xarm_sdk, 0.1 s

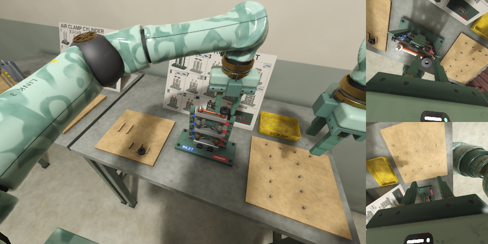R 444 -210 225, 0 0 -100, -100 7 0, 50. L 512 0 212, 0 0 -100, 15 -99 0, 34. Base. Camera 145 22 522, 66 19 -72, 27 -96 0
right.set_servo_cartesian([444.2, -210.3, 225.2, 180.0, -0.2, -94.3])
right.set_gripper_position(387)
left.set_servo_cartesian([511.6, -0.5, 211.7, -179.8, 0.0, 8.4])
left.set_gripper_position(259)
base.move(0.0, 0.0, 0.0)

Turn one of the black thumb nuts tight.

right.set_servo_cartesian([444.1, -210.4, 225.3, 180.0, -0.2, -94.3])
left.set_servo_cartesian([510.9, -0.1, 212.4, -179.8, 0.0, 37.9])
